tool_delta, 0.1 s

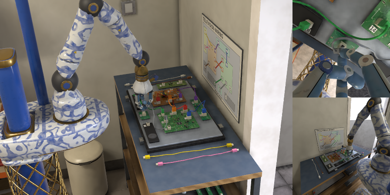R -76 968 1651, -3 100 7, 29 7 -96, 12, tips 0 28 102, 7 2 148, -5 5 149. Base. Camera 1053, -3 49 87, 100 6 0

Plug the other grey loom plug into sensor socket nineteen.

R500500500500500500488t500499499i494501498m506497497 B500500500
